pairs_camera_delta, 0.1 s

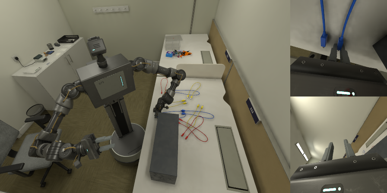R -161 212 632, 96 -26 -11, 28 92 27, 34. L 105 199 1362, -19 69 70, -1 71 -70, 11. Base. Camera 1127, -9 -70 -71

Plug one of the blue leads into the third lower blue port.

R: position x=+0 y=+0 z=+0 | L: position x=-2 y=-19 z=-20 rotation rx=+0.0 ry=-0.2 rz=+0.2 grip=-11 | base forward=+0 left=+0 turn_left=+0.0
